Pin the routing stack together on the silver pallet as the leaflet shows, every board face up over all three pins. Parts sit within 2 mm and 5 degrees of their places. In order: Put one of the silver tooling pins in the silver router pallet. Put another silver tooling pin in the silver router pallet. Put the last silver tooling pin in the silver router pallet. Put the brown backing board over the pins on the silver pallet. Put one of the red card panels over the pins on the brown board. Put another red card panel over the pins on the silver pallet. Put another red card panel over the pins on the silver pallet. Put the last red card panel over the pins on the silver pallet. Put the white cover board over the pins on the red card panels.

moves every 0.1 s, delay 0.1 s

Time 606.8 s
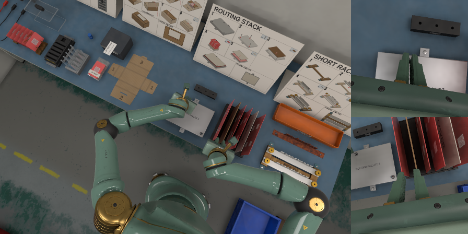C579 R545736271524584548589500455017e598673220 L514764328527585545585500448005e431714279

L500500500
L500501499
L500502499
L500503499
L500504499
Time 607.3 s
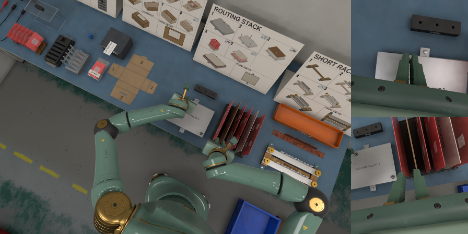C579 R545736271524584548589500455017e598673220 L514765328527585545585500448005e431714279

L500504499
L500504500
L500505500
L500505499
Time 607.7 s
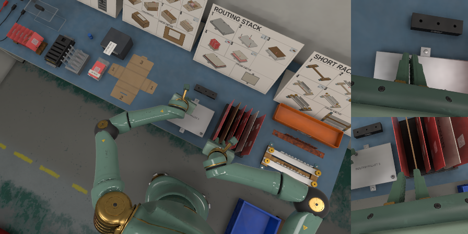C579 R545736271524584548589500455017e598673220 L515767328528585545585500448005e431715279

L500506499
L500505499
L500504498
L499502498
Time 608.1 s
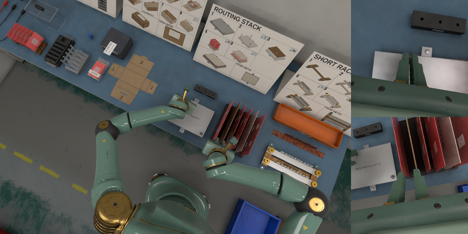C579 R545736271524584548589500455017e598673220 L515769328528585545585500448005e432716278

hold
L499501499
hold
hold
L500499500500500500500
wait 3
L500499499500500500520
hold
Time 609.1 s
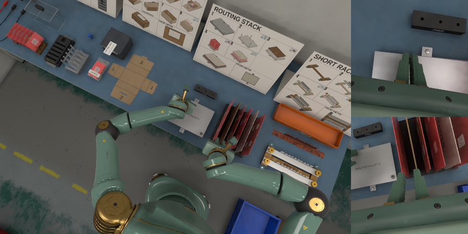C579 R545736271524584548589500455017e598673220 L515769328528585545585500448005e432716278

hold
hold
R501500499 L499499499
R504500497 L499496498
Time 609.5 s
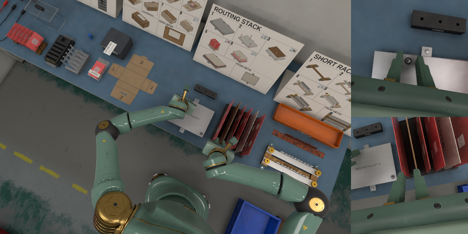C579 R545736271524584548589500455017e598673220 L515769328528585545585500448025e432716278

R507501496501500500500 L499491497
R509501496 L499484497
R507501497 L498482498
R504500498 L498484498
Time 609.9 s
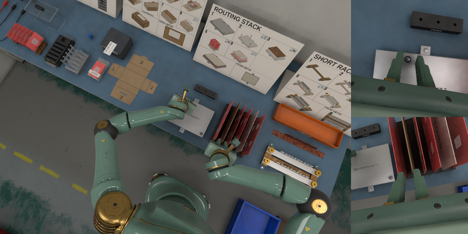C579 R548737270524584549589500455017e601673218 L514765327528585546585500448025e430713279

L499489498
hold
L500498500
hold
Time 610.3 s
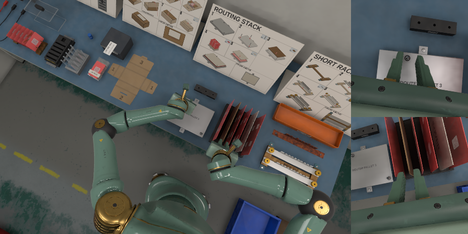C579 R549737270524584549589500455017e601673218 L514761326528585545585500448025e430712279

hold
R501503502 L500498500502500500503
R502507504 L499496500506501499500
R504513507 L498494500510502499500
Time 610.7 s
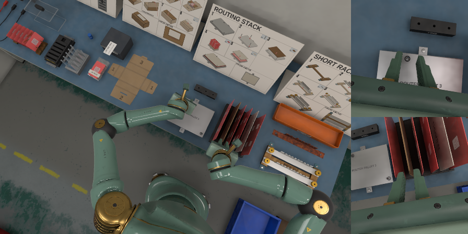C579 R549739271524584549589500455017e601675218 L514760327528583548585501448028e429713279

R505516510 L497491500514503498500
R505518510 L497488499517504498500
R505516509 L497487499518504498500
R503511506 L498486498518504497500
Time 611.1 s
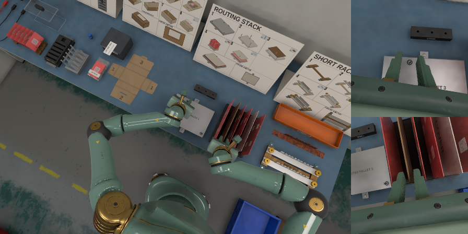C579 R551746275524584548589500455017e601681218 L512756327533569564583512445028e424714276

R502506504 L499487497517504497500
L499491497511502498500
L500496499505501499500
L500499500501500500500
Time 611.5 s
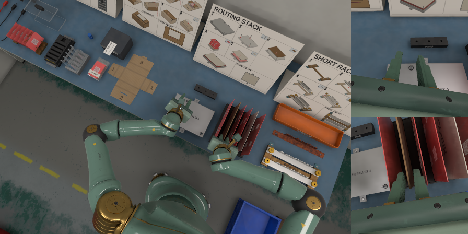C579 R552747276524584549589500455017e601682218 L512752326538557573581518444028e420715274

R500499500501500500483
hold
R500500499
hold
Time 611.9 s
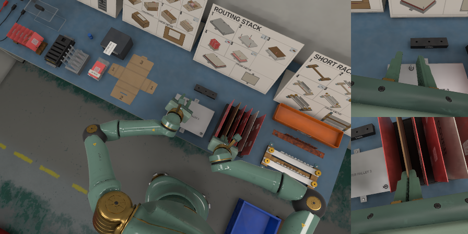C579 R552747276524584549589501455002e601682218 L512752326537557573581518445028e420715274

R500499499 L500499499501500500500
R500497499 L500494498508502499500
R500491500 L499488495514503498500
R500480500 L499484493518504498500
R500469500 L500483492519504498500
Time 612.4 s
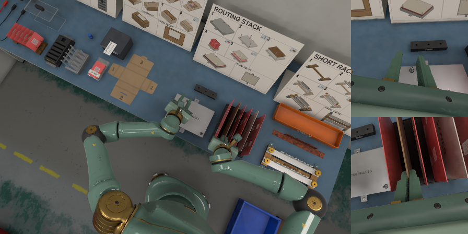C579 R552745276524584549589501455003e602680218 L512749325540546579580524445028e418716272

R500459500 L500483491519504497500
R500451500 L500483489519504497500
R500448500 L500483487519504497500
R500448500 L500484486519504497500
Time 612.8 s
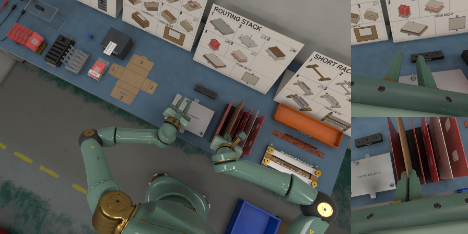C579 R552727276524584549590501455003e602667216 L512742321546522586578536449028e415719268

R499452500499499501500 L500484485518504497500
R497458500498498504500 L501484483518504498500
R495470500497495508500 L501486481519504498500
R493480500496493511500 L501487480519504497500
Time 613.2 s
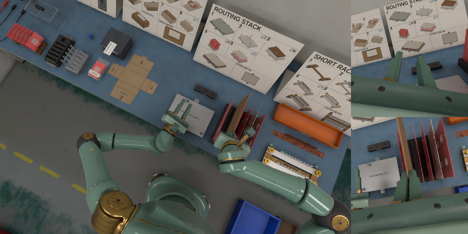C579 R551709276519586548590503458003e604658213 L512736314551498586576546455028e413721265

R491488500496492513500 L501488479519504497500
R489491500495492514500 L500489477519504497500
R489493500495491514500 L500491476519504497500
R489494499495491514500 L500493474519504497500
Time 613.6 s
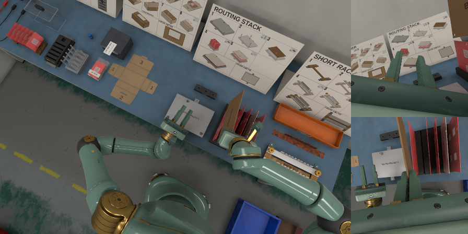C579 R547704276497590543593518468003e608662211 L512731305556474579576554464028e412724263

R490495499495491515500 L501494473519504498500
R489497499494492515500 L500496472518504498500
R489499498494492514500 L500498471518504497500e505506498
R489500498495491514500 L500499470519504497500
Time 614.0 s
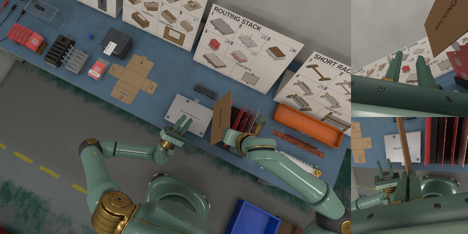C579 R543702276473590533591536477003e610669211 L512730294559453566576560475028e414727261

R490500498495491515500 L500501471518504497500
R490500498495491515500 L500503472516504498500
R490499498495492514500 L499502479513503498500
R490499498495493512500 L499502485509502499500
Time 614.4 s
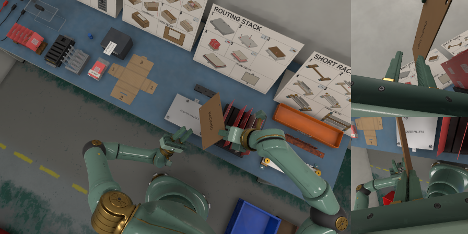C579 R538702275450584522584553486003e610678211 L512731282560436549577562486028e416730259

R493500499496494509500
R496500499498496507500 L500500497
R498499499
R499499499
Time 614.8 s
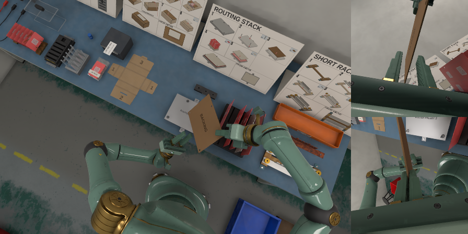C579 R536702275439578514577563489003e610682212 L512731279560433544578562488028e417731259

R499499499500500500500
hold
hold
hold
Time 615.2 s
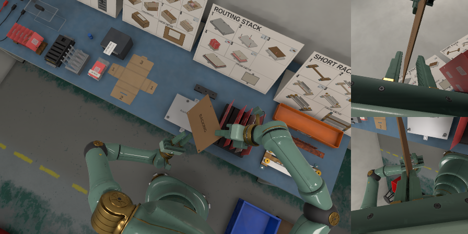C579 R536702275439578513577563489003e610682212 L512731279560433544578562488028e417731259

L502498501
L504496503
L508493505501500500500
L511491506
L511490506
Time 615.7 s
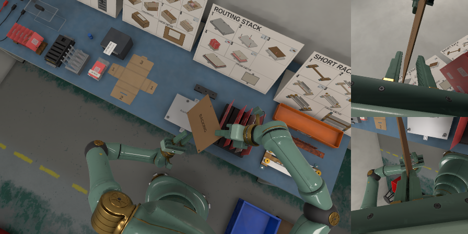C579 R536702275439578513577563489003e610682212 L514729281560433544578562489028e419730261

L509491505
L507493504
L504495502
hold
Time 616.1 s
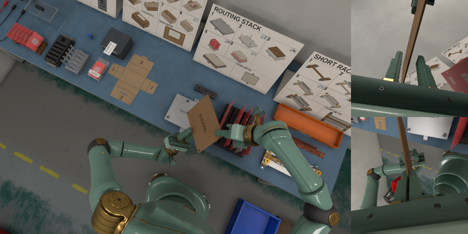C579 R536702275439578513577563489003e610682212 L518726283560433544578562489028e420730262

L500499500
hold
L500500500500500500472
hold
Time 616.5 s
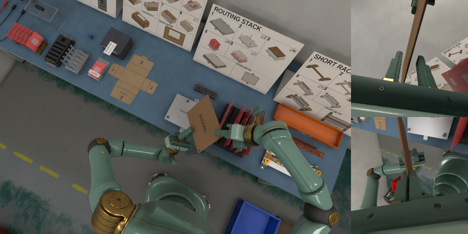C579 R536702275439578513577563489003e610682212 L518726283560433544578562489010e420730262

hold
hold
R500499500500500500514
hold
hold
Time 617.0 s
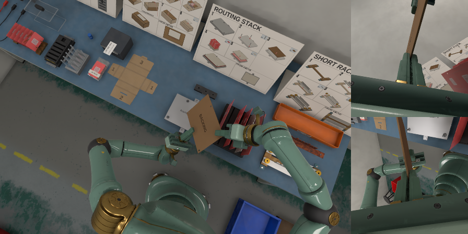C579 R536702275439578513577562489017e609681212 L518726283560433544578562489002e420730262

R499500499
R502497499
R506493498 L499499499500499500500
R511488497500500499500 L499501500500498502500
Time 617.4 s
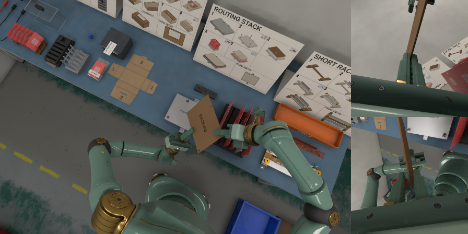C579 R537701275439578513577563489017e610681211 L518726283560433544578562489002e420730262

R516485495501502497500 L499504501499497505500
R519488493503504494500 L499508503498495508500
R519497492504506490500 L498512505497493511500
R518505492504507488500 L497514506496491513500
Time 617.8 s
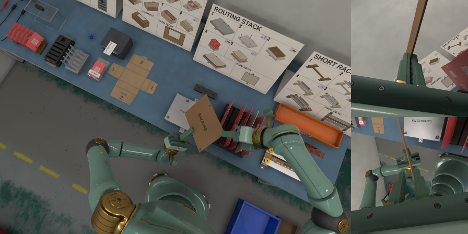C579 R544697272446582519582556486017e614676207 L517729285563441551571570493002e418729262

R517510492505508486500 L497515507496491514500e493494501
R513515493505509485500 L497515507496491515500
R508519496505509484500 L496516507497490515500
R502523499506509485500 L495516507496490515500
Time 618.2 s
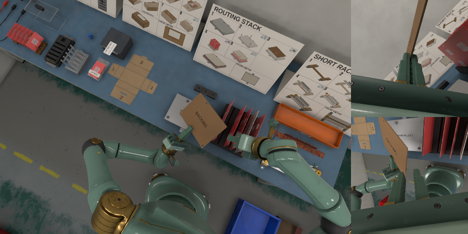C579 R550703270468590531589539479017e617673204 L516736288566458562555583497002e415727261

R498526500506509485500 L496516507496490515500
R496528501506509485500 L496516507496490515500
R495529502506509485500 L496516507496490515500
R494529501506509485500 L495516507496491515500
